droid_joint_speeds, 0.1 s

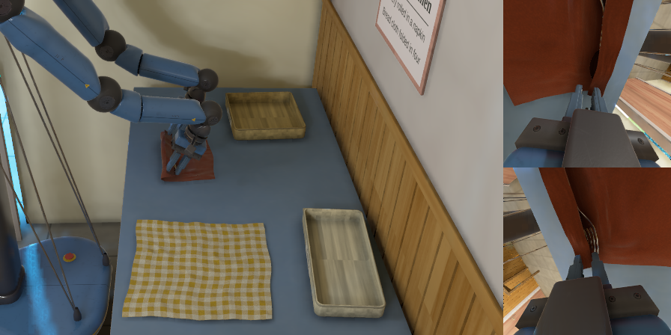R joints -15 32 45 8 -105 -74, 483 -74 38, -47 0 -88, 88 0 -47, 20. L joints -9 29 51 4 -107 -81, 484 137 38, -47 0 -88, -88 0 47, 20. Torso joints 762. Base. Camera 493 -1739 1201, 11 81 -57, 99 -10 6

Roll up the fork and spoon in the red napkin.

[0.04, 0.08, 0.05, -0.01, -0.01, -0.04, 0.79, 0.00, 0.07, 0.04, -0.05, 0.00, 0.00, 0.79, 0.000, 0.000, 0.000, 0.00]
